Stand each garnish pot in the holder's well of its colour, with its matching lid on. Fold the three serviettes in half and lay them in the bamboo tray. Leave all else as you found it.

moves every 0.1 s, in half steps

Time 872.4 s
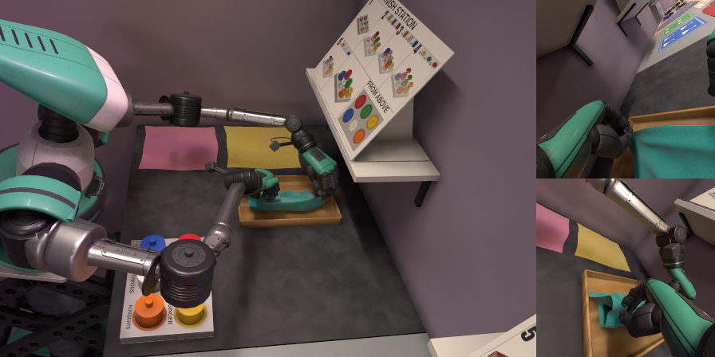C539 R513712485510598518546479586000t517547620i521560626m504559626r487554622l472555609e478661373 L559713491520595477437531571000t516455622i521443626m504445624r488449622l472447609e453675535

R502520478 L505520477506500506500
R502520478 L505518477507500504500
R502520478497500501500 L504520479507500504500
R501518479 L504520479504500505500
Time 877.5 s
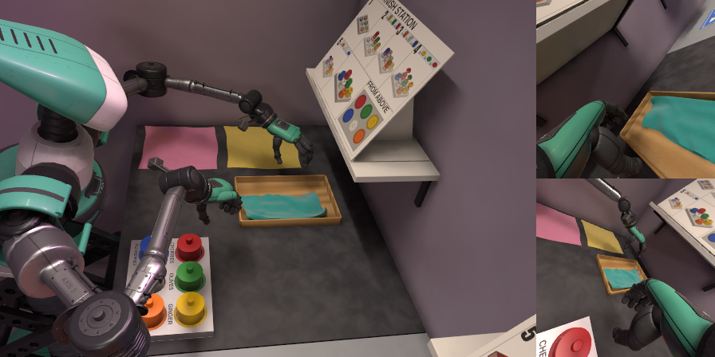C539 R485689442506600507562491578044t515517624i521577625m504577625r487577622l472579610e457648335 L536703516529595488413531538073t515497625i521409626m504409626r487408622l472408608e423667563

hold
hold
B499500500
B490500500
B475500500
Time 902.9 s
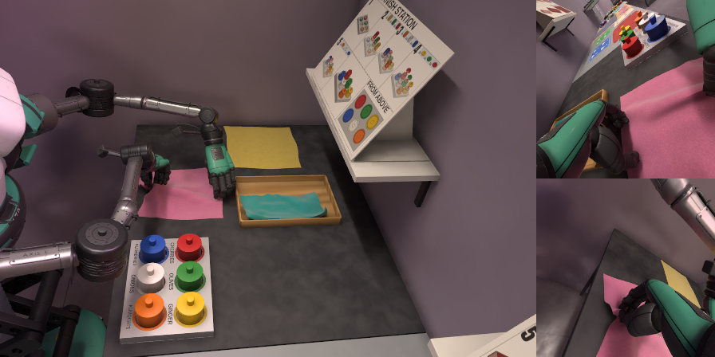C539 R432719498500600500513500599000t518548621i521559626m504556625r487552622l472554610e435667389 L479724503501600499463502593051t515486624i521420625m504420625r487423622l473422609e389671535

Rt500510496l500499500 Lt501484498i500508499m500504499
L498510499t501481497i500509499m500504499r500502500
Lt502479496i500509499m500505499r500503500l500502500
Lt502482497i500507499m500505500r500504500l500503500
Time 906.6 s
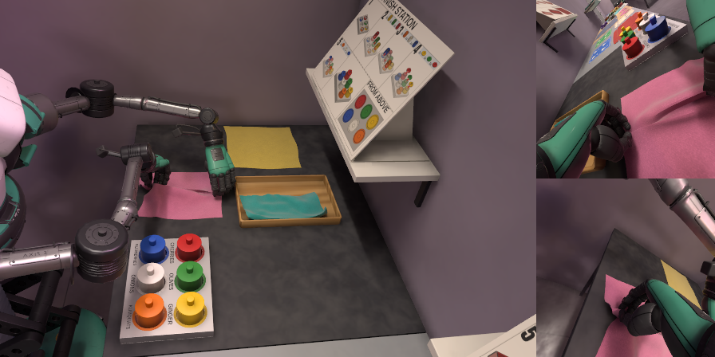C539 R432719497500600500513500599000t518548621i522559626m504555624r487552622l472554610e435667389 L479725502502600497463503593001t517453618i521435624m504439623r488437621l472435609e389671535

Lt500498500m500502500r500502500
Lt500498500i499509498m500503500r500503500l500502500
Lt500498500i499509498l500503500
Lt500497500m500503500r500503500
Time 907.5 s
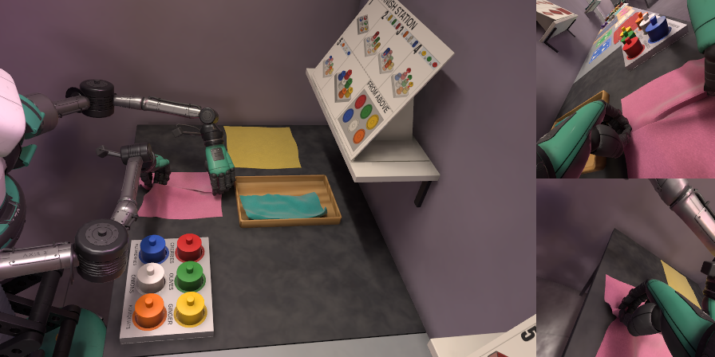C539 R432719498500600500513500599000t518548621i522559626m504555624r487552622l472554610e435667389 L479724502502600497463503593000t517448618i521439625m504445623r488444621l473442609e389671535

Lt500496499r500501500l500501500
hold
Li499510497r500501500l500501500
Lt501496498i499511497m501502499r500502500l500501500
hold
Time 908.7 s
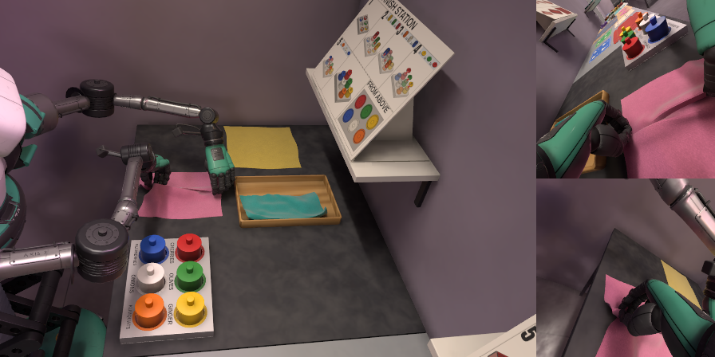C539 R433719498500600500513500599000t518548621i522559626m504555624r487552622l472554610e435667389 L479724503501600498463503593000t517448619i520440625m505446623r488446621l472444609e389671535

L498498503
L499494502i500510497
L500490500m500502500
L500486500
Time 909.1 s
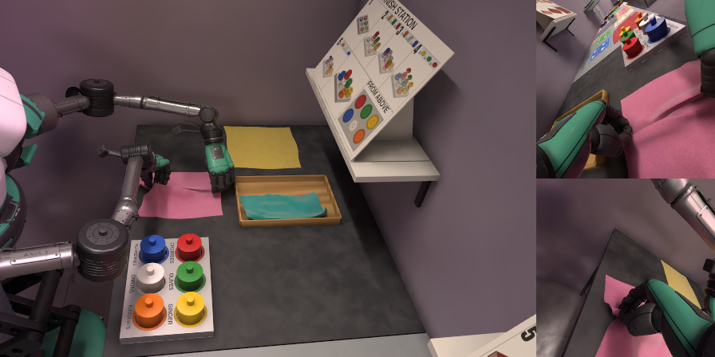C539 R433719498500600500513500599000t518548621i522559626m504555624r487552622l472554610e435667389 L478723503501600498463502593000t516448619i521441625m505447623r488446621l472445609e389670535

L500484500t501494497i499510496r500501500
L500482500t501493497m500502499l500501500
L501482498
L498488499
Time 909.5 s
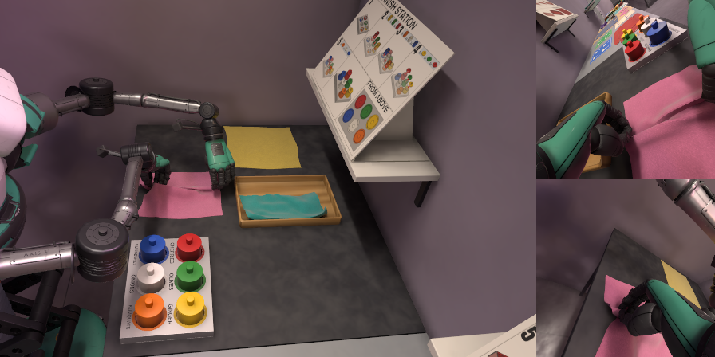C539 R433719498500600500513500599000t518548621i522559626m504555624r487552622l472554610e435667389 L478720503501600498463502593000t516449619i521441625m505447624r488447621l472445609e389669535

L498494499
Lt499509505i500504501m499502502r500505500l500505500
hold
Lt499516504i500499500m500493501r500492500l500493500
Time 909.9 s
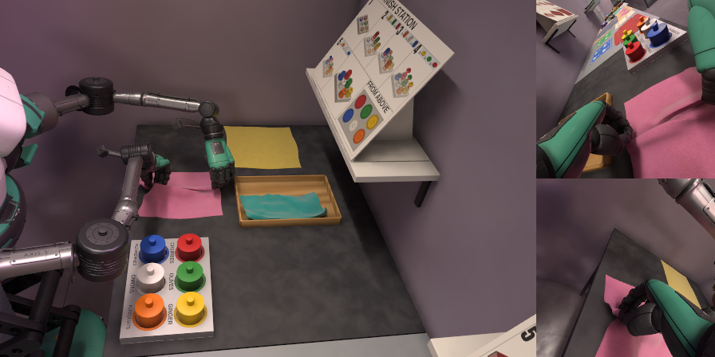C539 R433719498500600500513500599000t518548621i522559626m504555624r487552622l472554610e435667389 L478719503501600498463502593000t516454623i521442626m504449625r487451622l472449610e389669535

Lt499518501i500492499m500490500r500487500l500485500
Lt500519500i500486499m500487499r500481501l500479500
Lt500519500i500483500m500485500r500484500l499482500
Lt500514500m500484500l501487500
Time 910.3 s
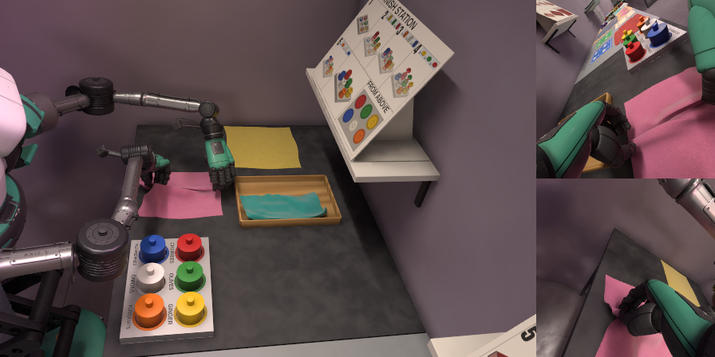C539 R433719498500600500513500599000t518548621i522559626m504555624r487552622l472554610e435667389 L478719503501600498463502593028t515475624i521430625m504435625r487432622l472429610e389669535

Li500493500r500490499l501492499
Lr500494500
Ll500498500
hold
hold
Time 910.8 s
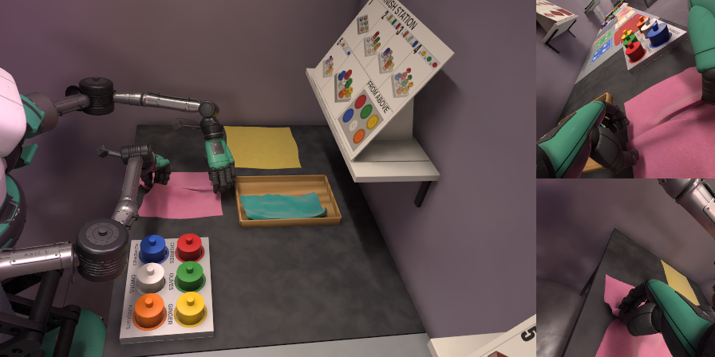C539 R433719498500600500513500599000t518548621i522559626m504555624r487552622l472554610e435667389 L478719503501600498463502593045t515484624i521423625m504423625r487423622l472420609e389669535

hold
L496506502t500497500i500501500r500502500l500503500
L494512506t500492500i500504500m500502500r500504500l500504500
L493514507t500496500m500504500
L494514506t500494500i500504500m500502500
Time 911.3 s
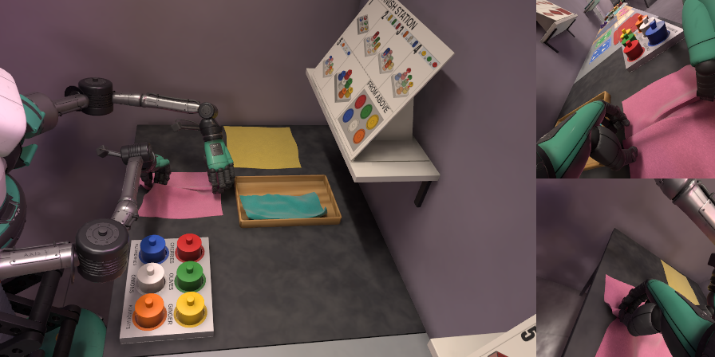C539 R433719498500600500513500599000t518548621i522559626m504555624r487552622l472554610e435667389 L477721504501600498463502593037t515478624i521426625m504425625r487426622l472424609e388670535

L496514502502500501500t500501500i500501500m500501500
L497514501m500501500
L498512499
L500510500
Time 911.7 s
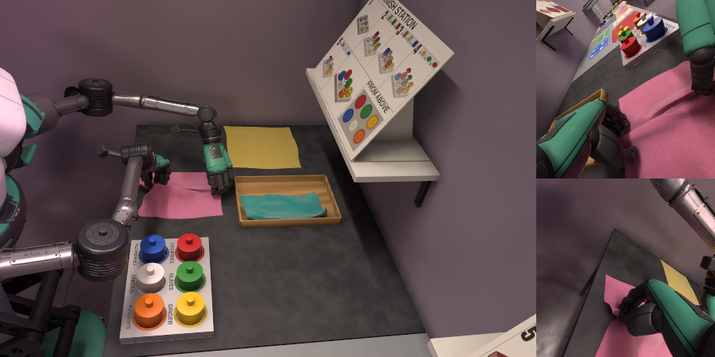C539 R433719498500600500513500599000t518548621i522559626m504555624r487552622l472554610e435667389 L477724504500600499463501593036t515479624i521428625m504427625r487427622l472424609e388671535

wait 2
Li500499500
hold
Lt500499500i500501500m500502500r500502500l500502500
L499506502t500494500i500503500m500501500r500505500l500506500
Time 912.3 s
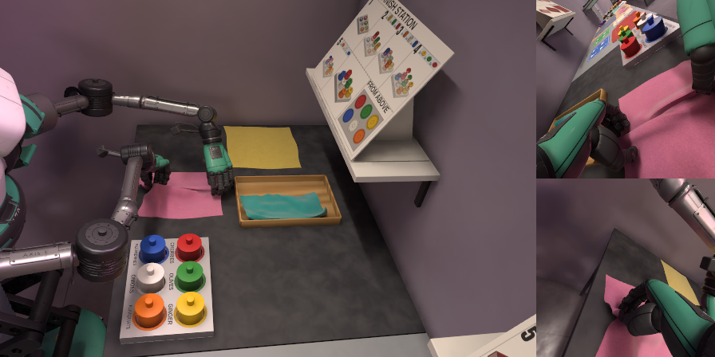C539 R432719498500600500513500599000t518548621i522559626m504555624r487552622l472554610e435667389 L477724504501600499463501593036t515479624i521428625m504428625r487428622l472425609e388671535

L498506503t501486497i500507499m500503499r500505500
L497506505t502478495i500512498m500505499r500504500
L498506503m500505499r500503500l501503500
L498506508t501488497i500511498m500505500r500503500l500503500e499494502
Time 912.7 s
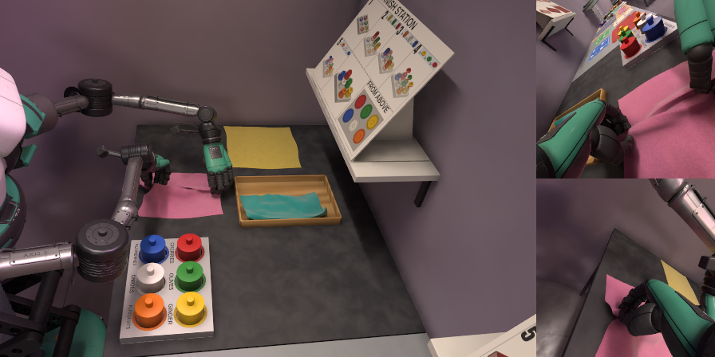C539 R433719498500600500513500599000t518548621i522559626m504555624r487552622l472554610e435667389 L477724505501600499463502593012t517460620i521434624m504433624r487433622l472431610e388671535

L498504508t500493498i500509498m500505499r500504500l500505500
L498506508i499510497m500505499r500504500l500504500
L496506507t500494498i499509498r500504500l500504500
L496504507i500507499m500503500r500504500l500503500
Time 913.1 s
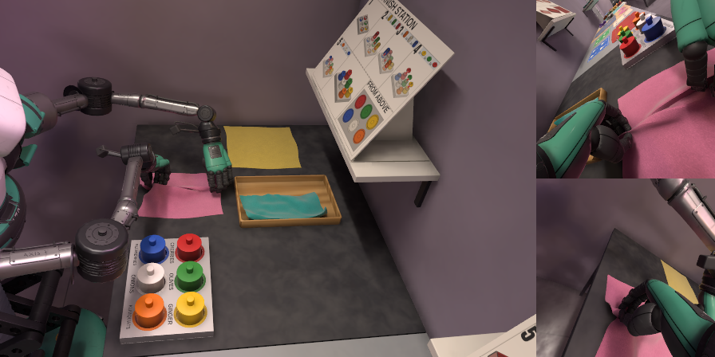C539 R433719498500600500513500599000t518548621i522559626m504555624r487552622l472554610e435667389 L476725506501600499463502593002t517456619i520439624m504437623r487438622l472436610e387670536

L498504508t500496499m500503500
Lt500495499i500508498r500502500l500502500
Lt500496499m500503500r500502500l500503500
Lt500499500i500506499r500502500
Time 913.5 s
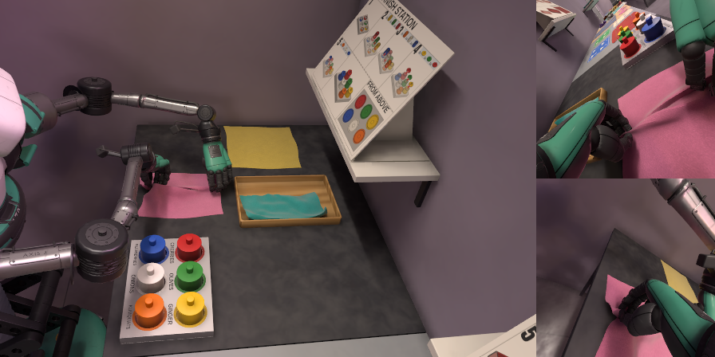C539 R432719498500600500513500599000t518548621i522559626m504555624r487552622l472554610e435667389 L476724506501600498463502593002t517456620i521440624m504439624r487441622l472439610e387670536

Lt499502501i500504499m500502500r500502500
Lr500502500l501501500
L497506505t500494498i499508498m501503499l501501500
Lt500491497i499509498m501504499
Lt501490496i499509497
Lt501490496i500510497m500505499r500501500l500501500
L499506506l500502500
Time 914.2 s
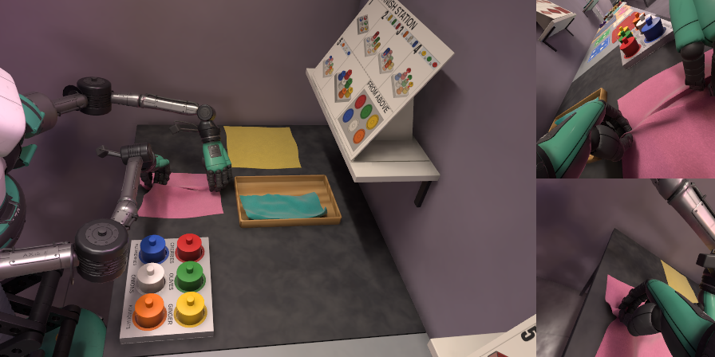C539 R432719498500600500513500599000t518548621i522559626m504555624r487552622l472554610e435667389 L476724506501600498463502593001t517457621i521441625m504440625r487443622l473441610e387670536

Li500510497r500501500
Lt500490496i499511497r500501500
Lm500505498r500501500
Lt500489496r500501500l500501500
Lr500501500
L500506504t500488495i500511496m500505498r500501500
L501504503i500512496r500501500l500501500
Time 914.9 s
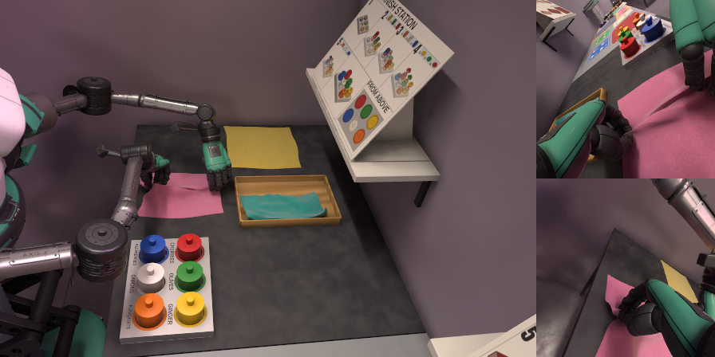C539 R432719498500600500513500599000t518548621i522559626m504555624r487552622l472554610e435667389 L476724506501600498463502593000t517456621i521441625m504442625r487446622l473444610e387670536

L503502502r500501500
L502498501m501505498
L500492500
L500486500500500500500
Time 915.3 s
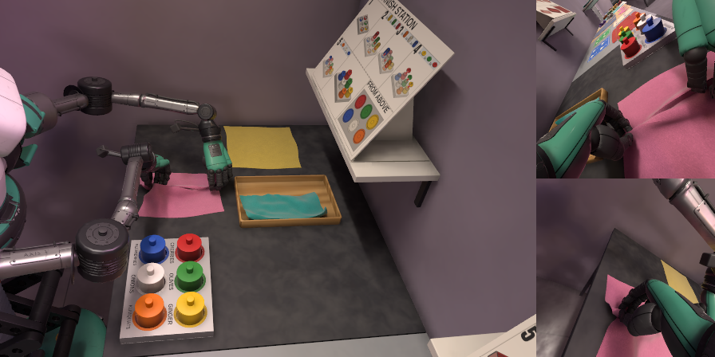C539 R433719498500600500513500599000t518548621i522559626m504555624r487552622l472554610e435667389 L476723506500600499463501593000t517456621i522442625m504443624r487446622l473445610e387670536

L500480496r500501500
L500478493
L500480493
L500488496
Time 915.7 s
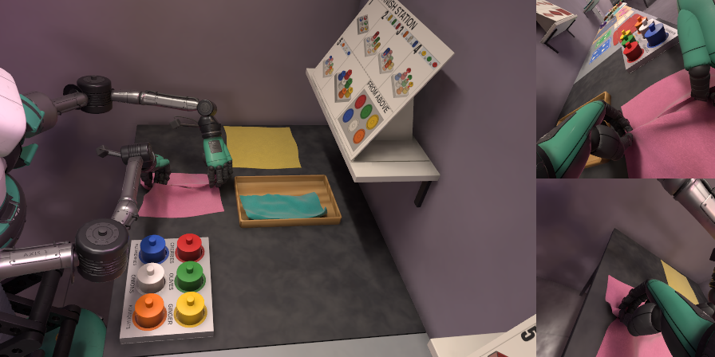C539 R433719498500600500513500599000t518548621i522559626m504555624r487552622l472554610e435667389 L477719505501600499463501593000t517456621i522442625m504443624r487447622l473445610e387669536

hold
L500498500
hold
R500498500
R500492500 L500492500
R500486500 L500486500
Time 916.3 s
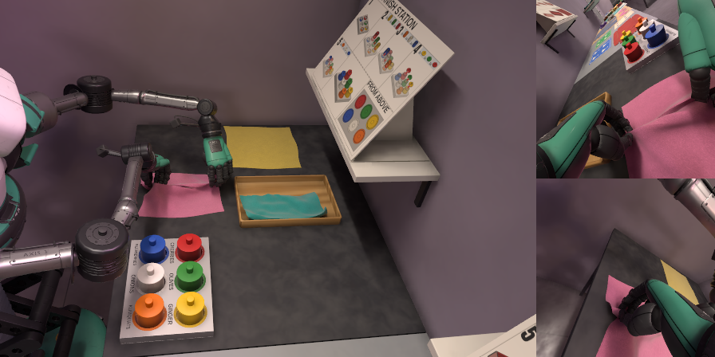C539 R433718498500600500513500599000t518548621i522559626m504555624r487552622l472554610e435667389 L477718505500600499463501593000t517456621i522442625m504443624r487447622l473445610e387668536

R498478499 L501478498
R498472499 L501472498502500501500
R500468500 L504468498
R500470500 L504468498
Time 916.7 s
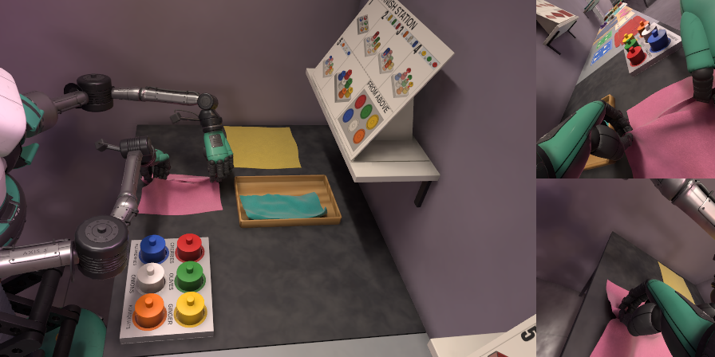C539 R433713498500600500513500599000t518548621i522559626m504555624r487552622l472554610e436664389 L477713505500600499463501593000t517456621i522442625m504443624r487447622l473445610e388667536

R500470500 L504468498
R500468500 L502468497
R500466500e501474498 L502468497
R500466500e501464498 L504466498
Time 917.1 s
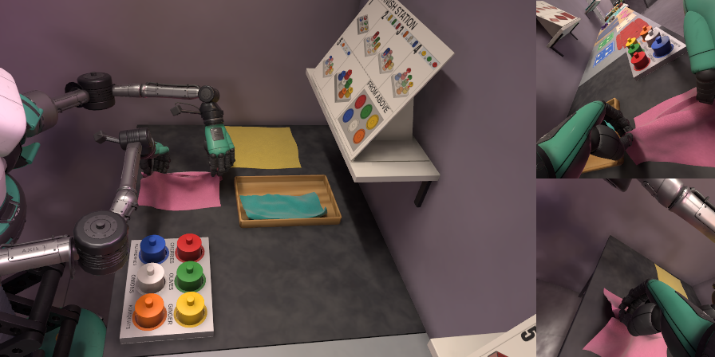C539 R433707498500600500513500599000t518548621i522559626m504555624r487552622l472553610e436661389 L478707504500600500463500593000t517456621i522442625m504443624r487447622l473445610e389665536

R501464498500502500500e501466498 L505462496500498500500
R502462497e502474497 L503462495
R502460497500504500500e501476498 L506458494500496500500
R505460496500506500500e500468496 L506460494500494500500
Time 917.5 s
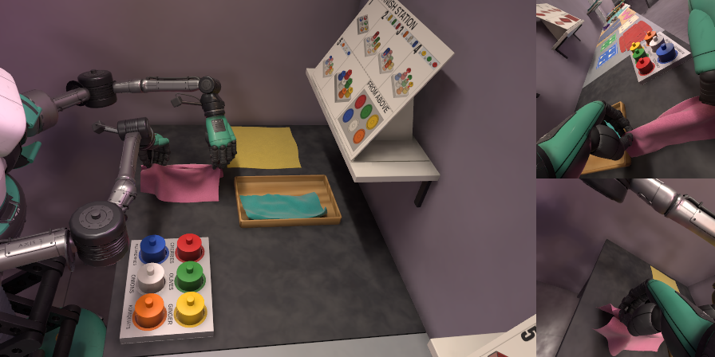C539 R433699497500600500515500599000t518548621i522559626m504555624r487552622l472553610e436654389 L479699503500600500462500592000t517456621i522442625m504443624r487447622l473445610e390663535

R505462496500508500500e499458494 L506462494500494500500
R506466494500508500500e499464494 L507468493500494500500
R509472494500508500500e500478493 L510472492500492500500
R511478493502510501500e502488489 L514478490500492500500
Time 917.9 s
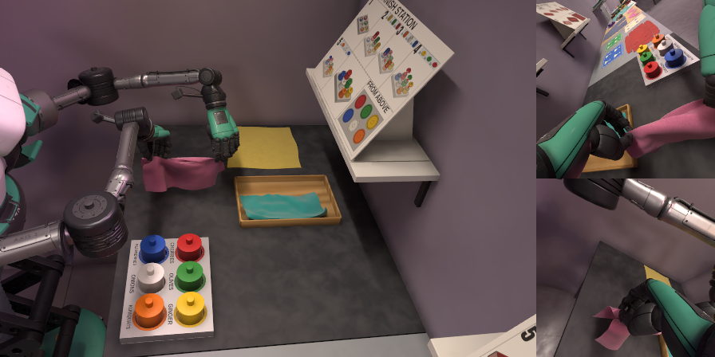C539 R435692496500600500520500598000t518548621i522559626m504555624r487552622l472553610e436647388 L480692502500600500457500590000t517456621i522442625m504443624r487447622l473445610e392661534

R516484486502510501500e504488486 L518484485498492499500
R522484480500512500500e505488480 L523486479497492498500
R527486472500512500500 L530486471495490497500
R533488466503514499500 L535486465495488497500e520492487
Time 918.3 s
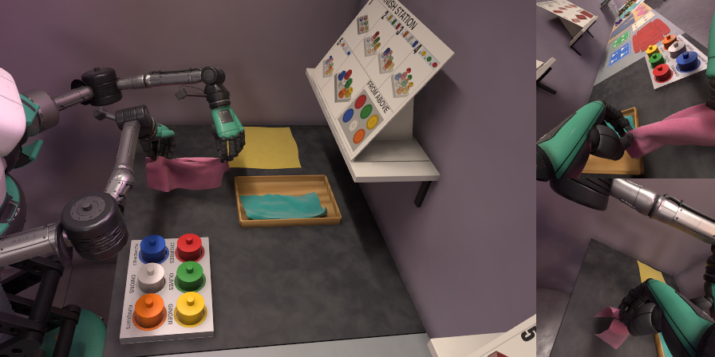C539 R439689492500600501528499596000t518548621i522559626m504555624r487552622l472553610e437645384 L485689498501600497452503587000t517456621i522442625m504443624r487447622l473445610e395660533

R540488461506516499500 L540488461494486494500
R545490457504518498500 L545490457493486493500
R547492451504518498500 L547494454491486492500
R549494451504518498500 L550494453491486492500
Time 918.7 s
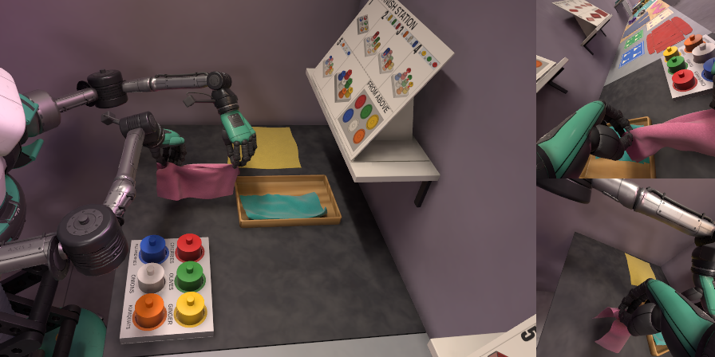C539 R448687484502600505540495592000t518548621i522559626m504555625r487553622l472554610e439644374 L494687489505600492443509582000t517456621i522442625m504443624r487447622l473445610e400659529

R540498459503516499500 L541496460493488493500t500488495
R528498470503512499500 L530496471496490495500
R514500485 L515498488498494496500l500501500
L505498496
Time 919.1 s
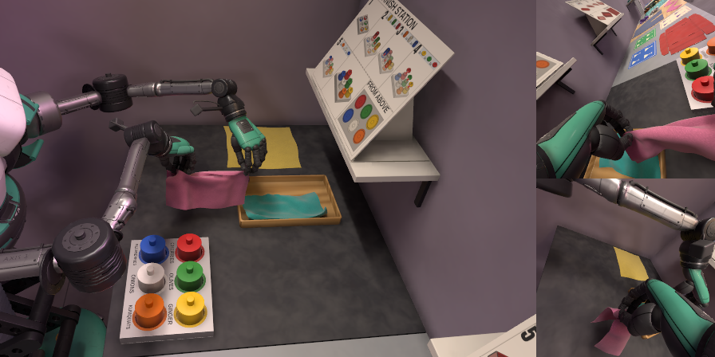C539 R455686477503600507547492588000t518548621i522559626m504556625r487553623l472554610e440644367 L501686482509599489438514577000t517456621i522442625m504443625r487447622l473445610e404660526

hold
hold
Lm500505498
hold
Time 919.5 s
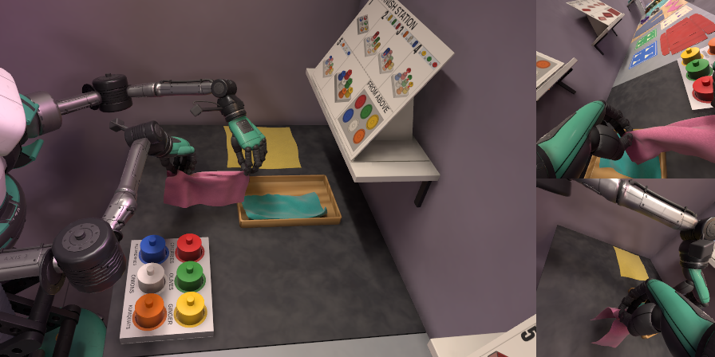C539 R455686477503600507547493588000t518548621i522559626m504556625r487553623l472554610e440644367 L501686482509599489438514577000t517456621i522442625m504442625r487447622l472446609e404660526

hold
hold
hold
Li499512496
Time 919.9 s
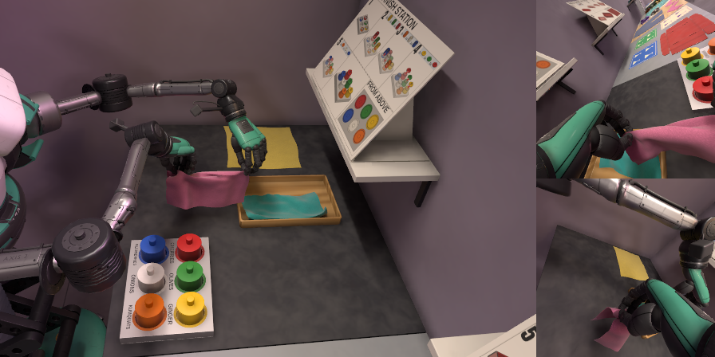C539 R455686477503600507547493588000t518548621i522559626m504556625r487553623l472554610e440644367 L501686482509599489438514577000t517456621i522442625m504443625r487447622l472446609e404660526

hold
hold
hold
Lt500487495
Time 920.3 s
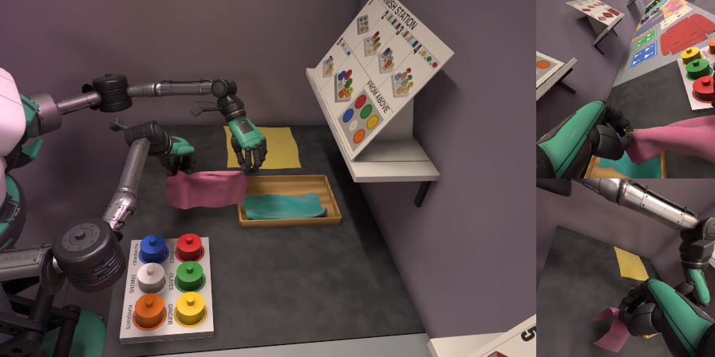C539 R455686477503600507547493588000t518548621i522559626m504556625r487553623l472554610e440644367 L501686482509599489438514577000t517456621i522443626m504443625r487447622l472446609e404660526

hold
Lr500501500
Li498512495m500505498l500501500
hold
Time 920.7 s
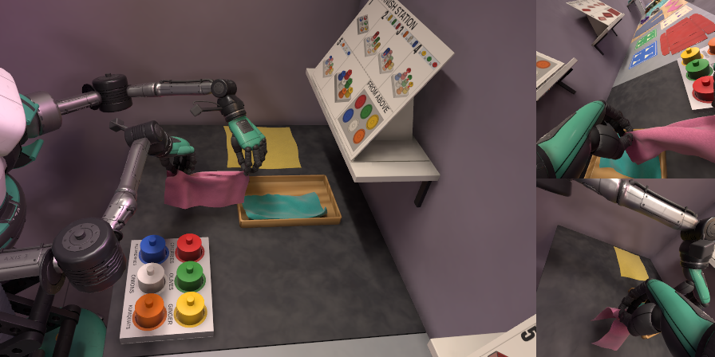C539 R455686477503600507547493588000t518548621i522559626m504556625r487553623l472554610e440644367 L501686482509599489438514577000t517456622i522442626m504443625r487448622l472446610e404660526

Li498513495
Lm501505498
hold
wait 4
B505505500
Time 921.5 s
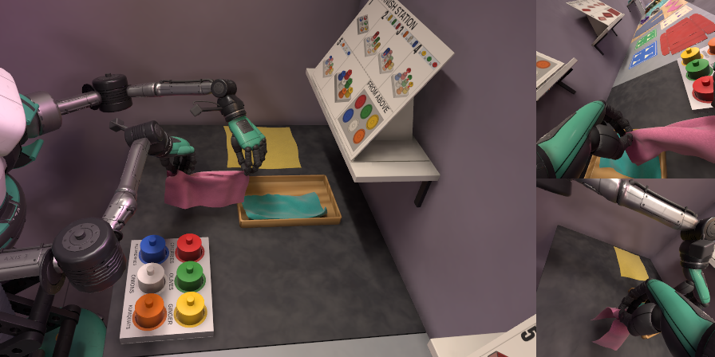C539 R455686477503600507547493588000t518548621i522559626m504556625r487553623l472554610e440644367 L501686482509599489438514577000t516456622i521442626m504443625r487448622l472447609e404660526

B512514500
B521523500
B526529500
B530532500
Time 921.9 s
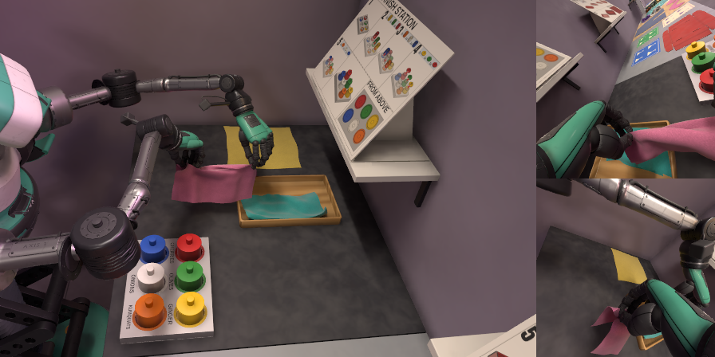C539 R461686486503600507547493588000t518548621i522559626m504556625r487553623l472554610e447644376 L507686491509599489438514577000t516456622i521442626m504443625r487448622l472447609e410660535

B529532499
B526529499
B521523500
R495496497 B514515500
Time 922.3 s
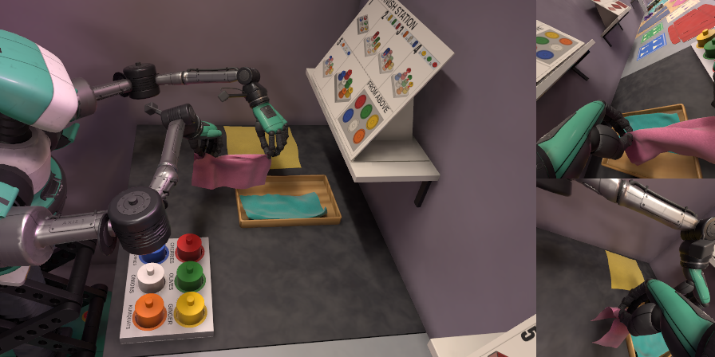C539 R471687500503600506547493588000t518548621i522559626m504556625r487553623l472554610e456644389 L517687505509599489438514577000t516456622i521442626m504443625r487448622l472447609e420660548

B507506500
B506501500
B513499500
B521500499
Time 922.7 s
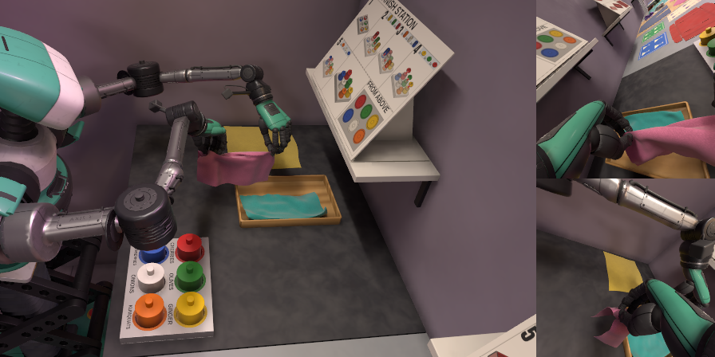C539 R473686501504600507547492588000t518548621i522559626m504556625r487554623l472554610e460644391 L519685505510599489438515577000t516456622i521442626m504443625r487448622l472447609e423660550

B527500500
B529500500
B529499500
B526499499
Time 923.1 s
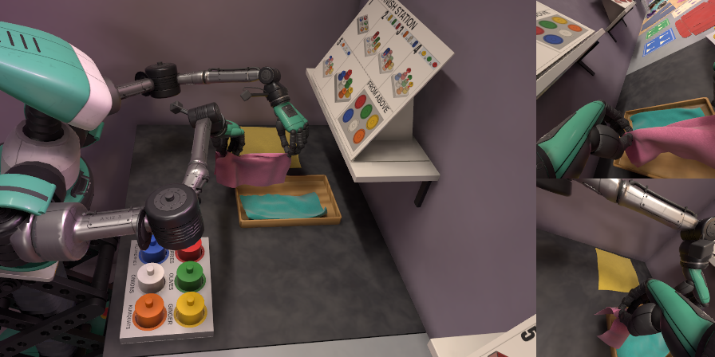C539 R486687503503600506547493588000t518548621i522559626m504556625r487554623l472554610e471644393 L532687508509599489438514577000t516456622i521442626m504443625r487448622l472447609e435660551

B521500499
B514500500
hold
hold
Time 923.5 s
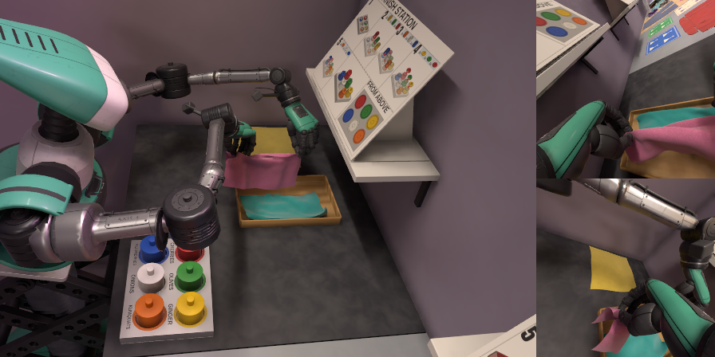C539 R493687503503600506547493588000t518548621i522559626m504556625r487554623l472554610e477644393 L539687508509599489438514577000t516456622i521442626m504443625r487448622l472447609e441660552

hold
hold
hold
hold
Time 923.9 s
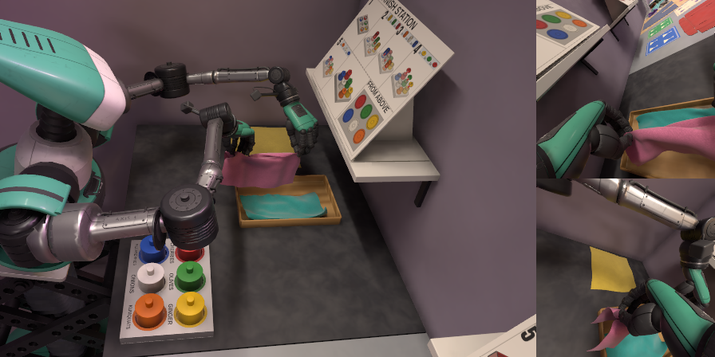C539 R492686503503600507547493588000t518548621i522559626m504556625r487554623l472554610e477644393 L538686508509599489438514578000t516456622i521442626m504443625r487448622l472447609e441660552

hold
hold
R498498499 L498498499
hold
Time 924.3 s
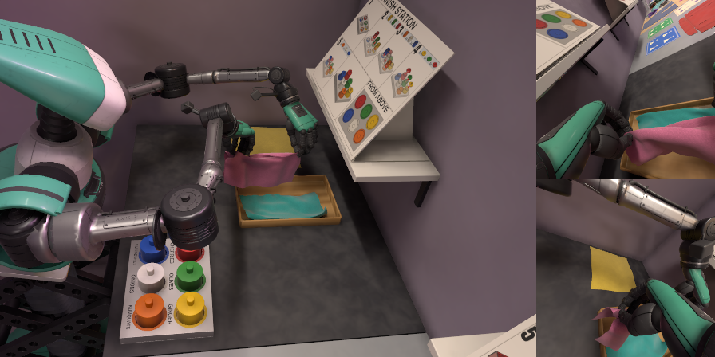C539 R492686503503600507547493588000t518548621i522559626m504556625r487554623l472554610e477644393 L538686508509599489438514578000t516456622i521442626m504443625r487448622l472447609e441660552

R500500500
hold
hold
hold
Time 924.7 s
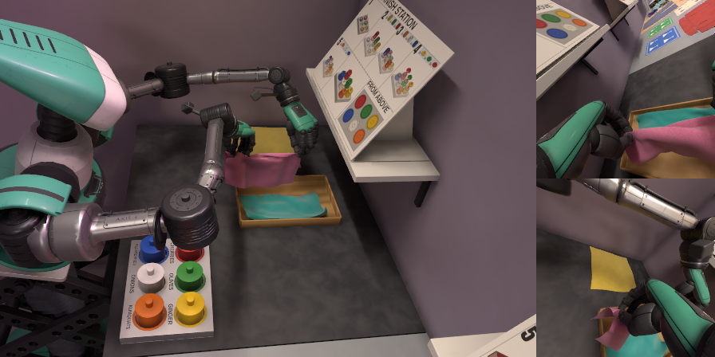C539 R492686503503600507547493588000t518548621i522559626m504556625r487554623l472554610e477644393 L538686508509599489438514577000t516456622i521442626m504443625r487448622l472447609e441660552

hold
hold
hold
hold
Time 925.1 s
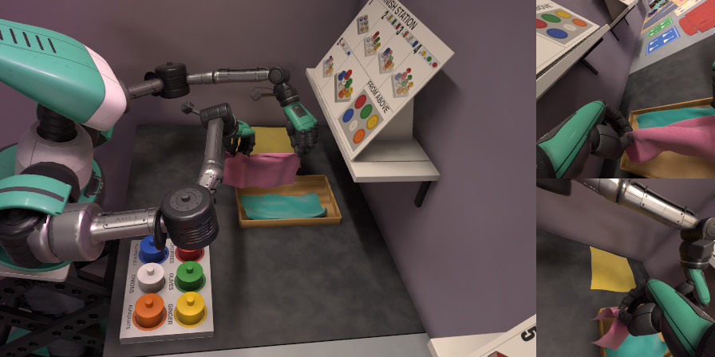C539 R492686503503600507547493588000t518548621i522559626m504556625r487554623l472554610e477644393 L538686508509599489438514577000t516456622i521442626m504443625r487448622l472447609e441660552

hold
hold
hold
hold
